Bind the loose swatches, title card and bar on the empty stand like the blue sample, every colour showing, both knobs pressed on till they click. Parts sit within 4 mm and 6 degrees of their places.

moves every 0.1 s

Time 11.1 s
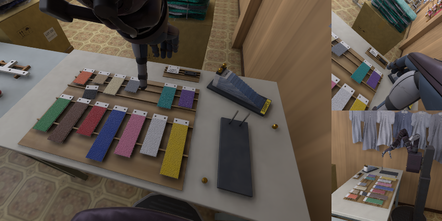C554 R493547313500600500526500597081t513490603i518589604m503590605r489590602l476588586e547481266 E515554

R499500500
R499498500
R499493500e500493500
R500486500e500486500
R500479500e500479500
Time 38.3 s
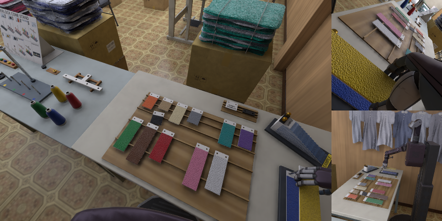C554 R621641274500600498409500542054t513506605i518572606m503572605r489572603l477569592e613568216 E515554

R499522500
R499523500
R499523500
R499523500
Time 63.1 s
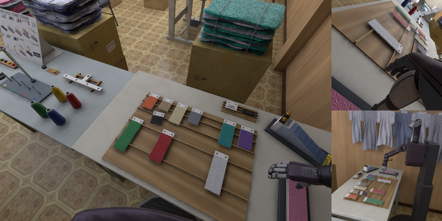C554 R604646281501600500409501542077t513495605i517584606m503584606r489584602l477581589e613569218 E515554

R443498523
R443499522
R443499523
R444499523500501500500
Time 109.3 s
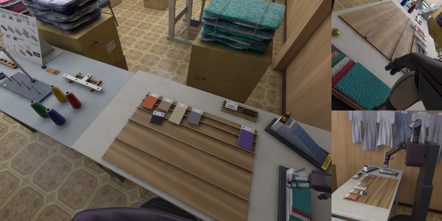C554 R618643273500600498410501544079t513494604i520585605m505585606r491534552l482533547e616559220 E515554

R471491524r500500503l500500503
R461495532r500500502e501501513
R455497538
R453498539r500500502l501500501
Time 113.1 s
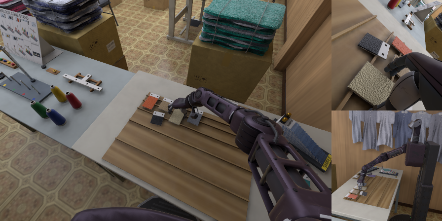C554 R514656359499600500410500544066t513501605i520578606m505580605r492534555l482532550e556585294 E515554

R499504499t500502500i500501500m500499500
Rt500507500i500498500m500496500r500500499l501501499
R499500499t500510500i500496500m500495500r500500497l501500498
Ri500494500l501500498
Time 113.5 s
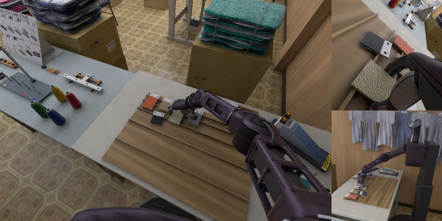C554 R514657359500600500410500544055t513507605i520574606m505574605r492534554l482533549e555586294 E515554

Rt500509500i500495500m500495500l501500498
Rr500500498l501500498
Rr500500498l500500498
Rr500500498l500500498
hold
Rr500500498l500500498
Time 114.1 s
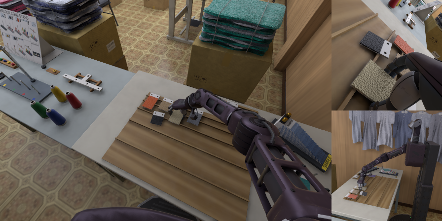C554 R514657359500600500410500544055t513507605i520574606m505574605r492534550l482533546e555586294 E515554

R501494498
R504483496
R513474489r500501498l500501499e539481498
R525470478e555474491
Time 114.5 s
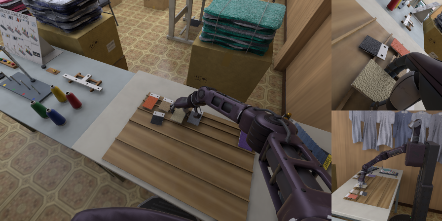C554 R518651356500600500410500544054t513507605i520574606m505574606r492534548l482533544e563582293 E515554

R536473467
R542477462
R543481461
R543484462
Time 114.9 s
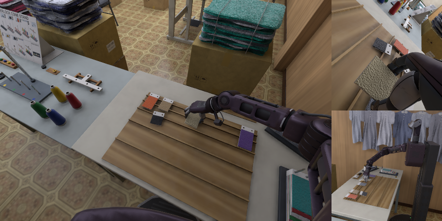C554 R534642342500600501410499544050t513510605i520573605m505571605r492535548l482534544e586573284 E515554

R544486462t501508499i499494500m500496499r500501499l500501499e543485463
R545488461e539485461
R545489461t501507499e535487458
R545491460t501505499i500496500m501500500r500500501l500500501e531490455
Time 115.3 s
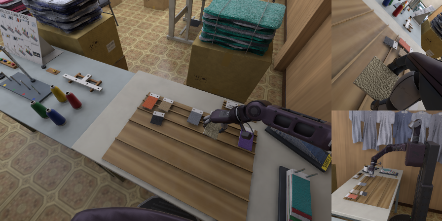C554 R552637327500600501410499544048t513510605i520572605m505569605r492536547l482535543e602568269 E515554

R545492461t501503500i500497500m500501501r500500502e527490454
R545493461t501502500i500498500m500502501r500499503l501499502
R544493461t501502500m500501500r500499503l501499503
R545494461499499500500t501502500r500499503
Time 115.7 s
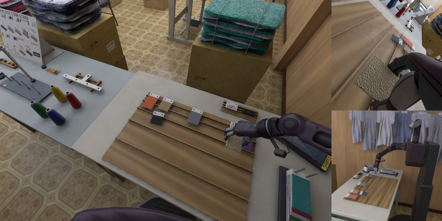C554 R570635312500600501410499544050t513509604i520572605m505570605r492534550l482534546e612564250 E515554

R545495461t500501500i500499500r500500503l500499503
R545495461
R544496462
R545497462r500500501l500500501
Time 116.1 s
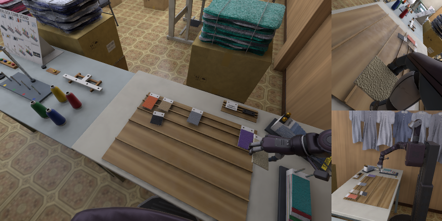C554 R588633297499600500410499543051t513508605i520572605m505570605r492535553l482533548e616560233 E515554

R545498462
R545498461t500501500r500499501
R544499461
R544501462
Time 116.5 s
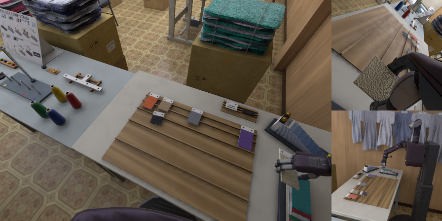C554 R606632282499600500410499543051t513508605i520572605m505570605r492534554l482533548e616556220 E515554

R539503467t500503500
R530505475i500498500
R518505484
Rr500501499
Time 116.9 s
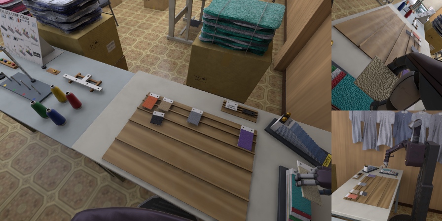C554 R617634273499600500410499543050t513509605i520572605m505570605r492534554l482533548e615554216 E515554

Rt500502500
hold
hold
Rt500501500i500499500r500499501
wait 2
R499499501t500502500
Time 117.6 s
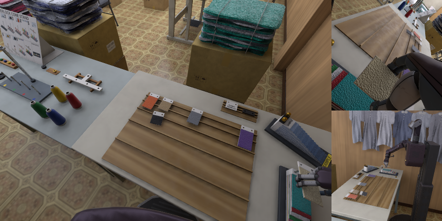C554 R617634273499600500410500543051t513508605i520572605m505570605r492534554l482533548e615554216 E515554

Rt500503500
hold
Rr500501499
Rt500502500
R499499500
R499492500501500498500
R499486500501500495500r500500501
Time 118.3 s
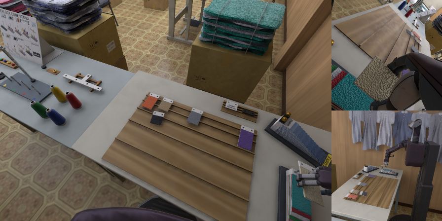C554 R617633272501600500410501543050t513509605i520572605m505570605r492534553l482533548e615554215 E515554

R498487499502500493500
R498493498502500492500t500501500
R498500498502500490500
R498505498502500489500
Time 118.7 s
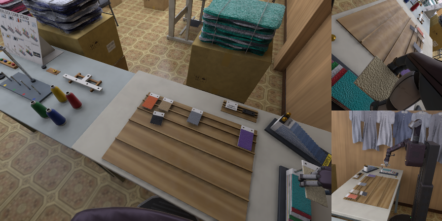C554 R617631272513599503410511543051t513508605i520572605m505570605r492534554l482533548e615550211 E515554

R498511499502500491500t500503500
R498515499502500493500i499498500
R499512499m500499500r499500499
Rl500500499
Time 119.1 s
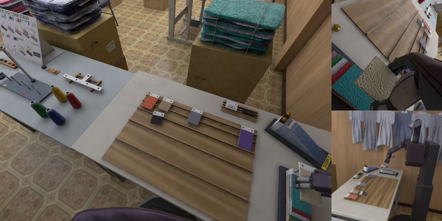C554 R617635271521598505412517543050t513509605i519572605m505570605r492534554l482533548e614550210 E515554

Ri500498500
Rt500502500
Ri500499500m500501500l501500500
R500500500t500501500l501500501
R503500499r500500501
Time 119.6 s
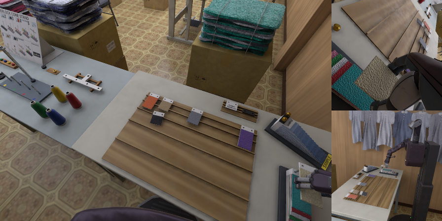C554 R618635271521598505412517543051t513509605i520572605m505571605r491534553l482533548e615550210 E515554

R505500498501499499500
R506500497t500503500i500498500m500499500
R504501497t500505500r500500499l500500499
R503502498m500498500
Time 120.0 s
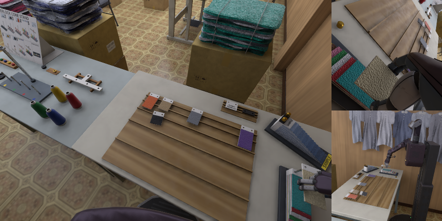C554 R620636270522597506411517543050t513509605i520572605m505570605r491534553l482533548e614550210 E515554

R501504499t500503500m500499500r500500498
R500505500r500500499
R499505500
R499505500t500501499m500501500r500500501
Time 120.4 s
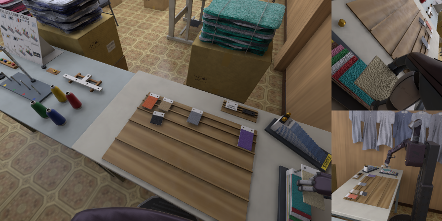C554 R620638270522597506411517543049t513509605i520572605m505570605r491534552l482533548e615551210 E515554

R499504500l500500501
Rt500501500i500499500
Rr500500501
R499500501
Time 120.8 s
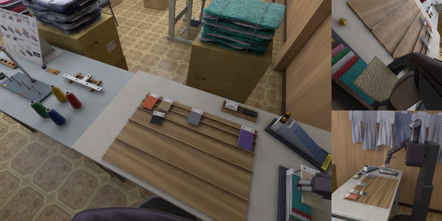C554 R620639270522597506411517543051t513508604i520572605m505571605r491534554l482533548e615551211 E515554

hold
R499499500
R499494500
R499490500t501503500m500499500
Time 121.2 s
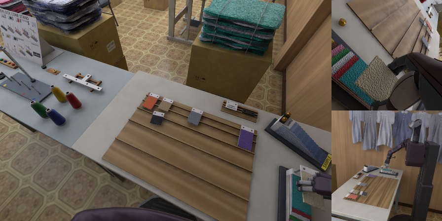C554 R620638270522597506411517543051t513508605i520572605m505571605r491534554l482533548e615551211 E515554

R499491500
hold
Rt500502500
hold
Rt500501500
R499499501501500499500
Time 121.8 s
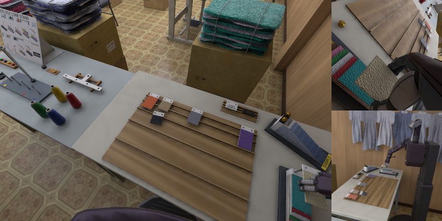C554 R620636270522597506411517543050t513509605i520572605m505570605r491534554l482533548e614550210 E515554

R499498501502500498500
R499498500503500498500m500501500
R499500500
R499503500l501500501
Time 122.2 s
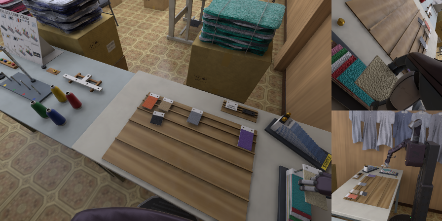C554 R621636270524597509412518543051t513508605i520572605m505571605r491534554l482533548e614549209 E515554

R499505500t500502500m500499500
R499506500t500504500l501500500
R499506500i500498501r500500499l500500499
R499505501t500503500
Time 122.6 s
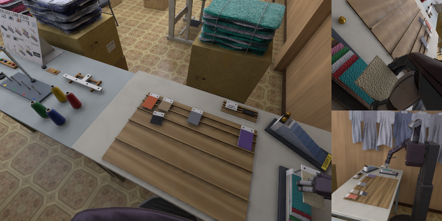C554 R621638270524597509412518543050t513509605i520572605m505571605r491534554l482533549e614550210 E515554

Rt500502500i500498500
Rt500503500i500497500m500499500
Rt500506500i500496500m500498500r500500499l500501499
Ri500497500r500500498l500501498
Rt500504500i500498500m500499500
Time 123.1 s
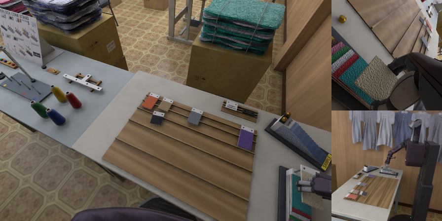C554 R621639270524597509412518543049t513509605i520571605m505570605r492534552l482534547e615551210 E515554

R499502500t500502500
R499505501i500499500m500501500r500500501l501500501
R499511501
R499515501t500501500
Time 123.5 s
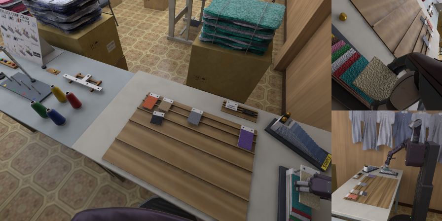C554 R621642270524597509412518543050t513509605i520572605m505570605r492534552l482534547e615552211 E515554

R499519500r500500501l500499501
R499519500t500503500
R499516500t501505499i500497500m500498500
R500517499500500499500t500505500m500499500r500500499l500500499
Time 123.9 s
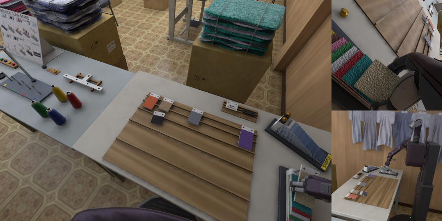C553 R621646271523597510412516544049t512507604i519569604m505570605r492534553l482533548e617554215 E515554

R502517499t501504500i501501501
Rt501501500m500501500r500500502l500500501
Ri502504502r500500502
Rt502503500m500501500
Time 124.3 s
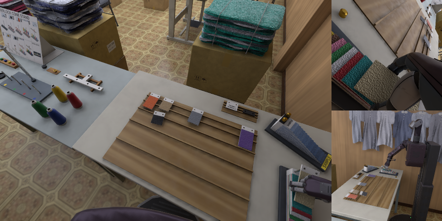C553 R621647271521597511411514544051t512505604i518567603m505570605r492534554l482533549e617555215 E515554

Ri503505503r500500502l501500501
Rt502491500i503519501m500512500r500500501l501500501
Rt502486500i503523501m500516500
Rt501486499i504524500m500513500
Rt500494500
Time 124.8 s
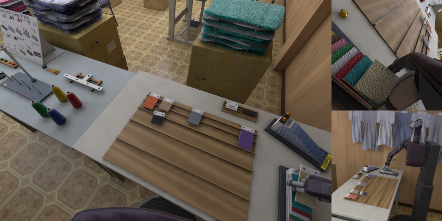C553 R621646271521597512411514544072t514493604i518569607m505584605r492534555l482533550e617555215 E515554

Rt499500500i505524496
Ri506525494
Ri500502499
Ri498495502r500501501
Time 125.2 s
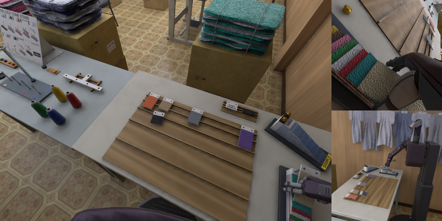C553 R621649271523597512411516544081t513493604i523593603m505585605r492533554l482533550e616555215 E515554

Ri497493502
Rr500501502
hold
R501504502t500503500i500497500m500497500
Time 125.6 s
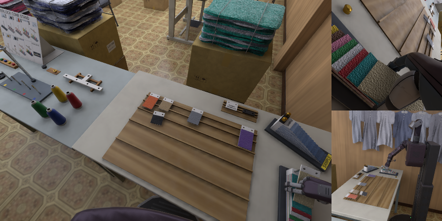C553 R621649271524596512411516544080t513493604i520585605m505585605r492533555l482533550e616555215 E515554

R501501502t500505501i500497501r500501500
R500496502t500511502i500494501m500495500r500501498l500500498
R501492505501500500500t500516501i500492501m500492500r500500497
R502489508505500502500t500498499i500501499m500501500r500500501l500500501
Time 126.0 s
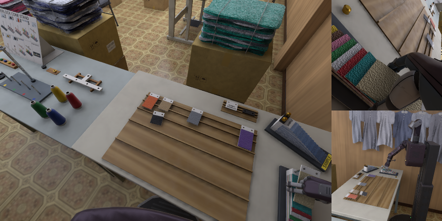C554 R620647271524596512411516543064t513503606i520579606m505580605r492534553l482533548e615554214 E515554

R503487509507500502500i500504499m500503500
R504486509508499503500t500489498r500500502
R504486510509499503500t500495499r500500501
R504487510509499503500t500499500
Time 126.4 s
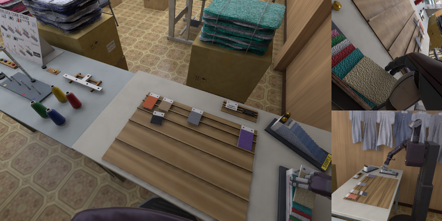C554 R622642275520596522411508544074t513496604i520583605m505583605r492534555l482533550e615553213 E515554

R503488509508500502500
R502489508507500502500
R501493505505500501500
hold
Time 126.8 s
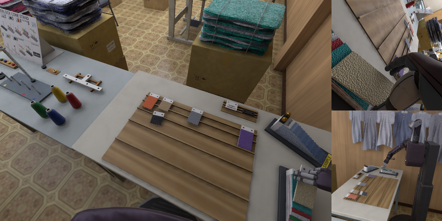C554 R623638278517593531410502544074t513496604i520583605m505583605r492534556l482533550e615553212 E515554

hold
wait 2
Rt500498500i499502500m500501500r500500502
Rt500496500i499504500m499504500r499502522l501497511
Rt500494499i498505499m498506500r497523543l499508532
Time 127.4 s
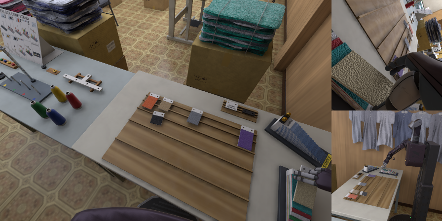C554 R623638278517593532410501544078t513494604i519585605m505584605r492533561l483532553e615553212 E515554

Ri498504499m498506500r497547543l494535539
Rt500497499i499502499r499549524l493553525
Rr500532505
R499499501r501513499l499522496
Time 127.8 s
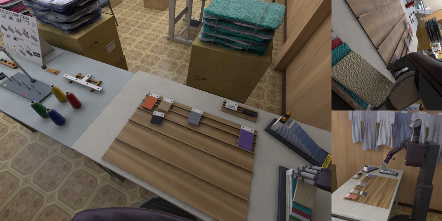C554 R623638278517593532410501544081t513490603i518587605m503590605r489581603l476578591e615553212 E515554

Rr500508499l500509496
R500502502t500508501i500496500m500495500r500498499l501500500
R500507503501499501500i500496500r500497499
R500508504502499501500i500498500
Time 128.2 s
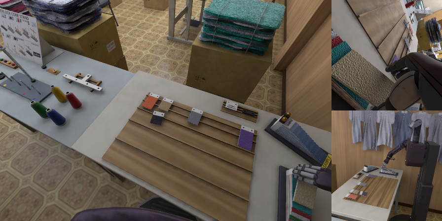C554 R624639278517593532410501544076t513495604i517581607m503586605r490583602l477583588e615553213 E515554

Ri500502499m500495500r500498500
Ri500503498
Rt500501500i500506498m500501500
Rt500506501i500504499m500501500
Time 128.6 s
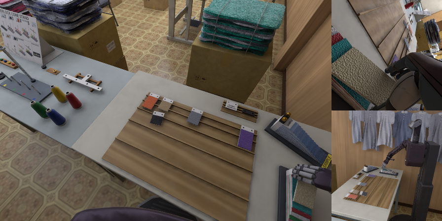C554 R624641279516593534410500543072t513498604i517580607m503583605r490582602l477582589e615554214 E515554

Rt500506500i500503498m500494500r500494500l500495502
R500500500t500506500i500495499m500488500r500490500l500491503
Rt500504500m500489500r500495500
Rt500505500m500495500r500495500
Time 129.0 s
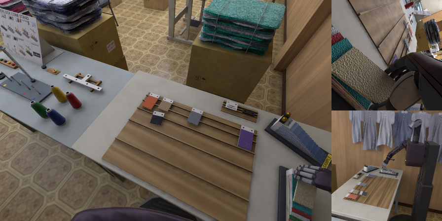C554 R624641279516593534410500543058t513504605i517575606m503573606r490574602l477574592e615554214 E515554

Ri501495499m500500499
Rt500504500i500504500m500499500r500498500
Rt500509500i500502501m500497500r500499500
Rt500512500i500500501m500495500
hold
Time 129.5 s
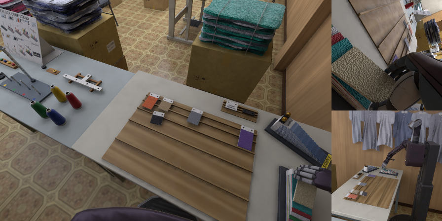C554 R624641279516593534410500543056t513507605i517577607m503574605r490574602l477573592e615554214 E515554

Rm500494499r500498500
hold
hold
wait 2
R498498501495500502500
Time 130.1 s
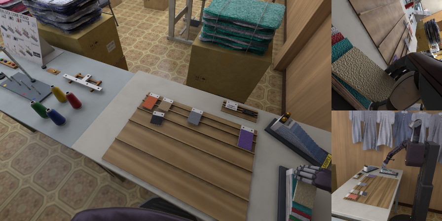C554 R624641279516593533410500543055t513507605i518575607m503573605r490574602l477573592e615554214 E515554

R499496501490500505500
R499495501488500506500
R499495501488500506500
R500495502487500506500
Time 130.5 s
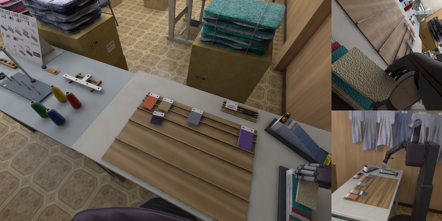C554 R624639279508598518410499543055t513507605i518575607m503574605r489574602l477573592e615556217 E515554

R500495502487500506500
R500496502488500505500
R499496502489500505500
R499497501492500503500
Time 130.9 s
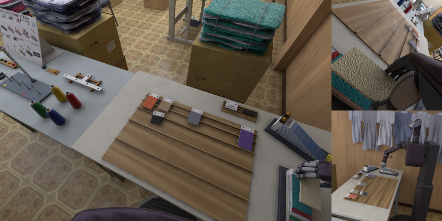C554 R624638279500600502410500543055t513507605i518575607m503574605r489574602l477573592e616558223 E515554

hold
hold
hold
R500500501499499500500
R500501501498498501500
